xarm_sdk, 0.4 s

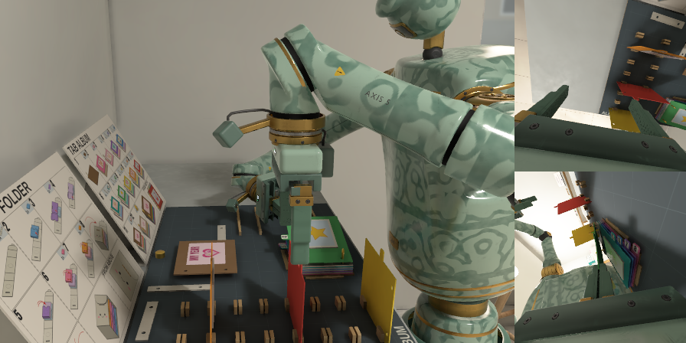R 372 -80 858, -44 87 -23, 0 -25 -97, 1. L 436 405 1020, 0 -1 -100, -1 -100 1, 110. Base. Camera 521 1000 1266, -6 -96 -26, -100 7 0
right.set_servo_cartesian([372.5, -79.8, 857.9, -103.2, 6.2, 25.2])
right.set_gripper_position(7)
left.set_servo_cartesian([435.7, 405.1, 1020.5, 179.6, -0.1, -0.4])
left.set_gripper_position(850)
base.move(0.0, 0.0, 0.0)

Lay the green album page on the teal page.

right.set_servo_cartesian([371.9, -79.7, 854.5, -103.3, 6.2, 25.2])
right.set_gripper_position(0)
left.set_servo_cartesian([435.6, 405.1, 1020.5, 179.6, -0.1, -0.4])
base.move(0.0, -0.1, 0.0)
